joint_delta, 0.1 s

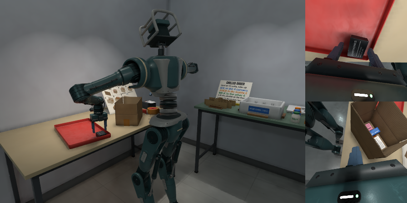R joints 69 88 -84 125 120 -56 -88, 325 -233 230, 0 67 -74, 94 25 23, 0. L joints 49 67 -82 116 -119 71 41, 340 294 56, 0 2 -100, -22 -98 -2, 74. Torso joints 467. Base. Camera -720 956 552, 63 -74 -24, -76 -65 0

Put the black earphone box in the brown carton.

L495493498491495494501500 B500500500
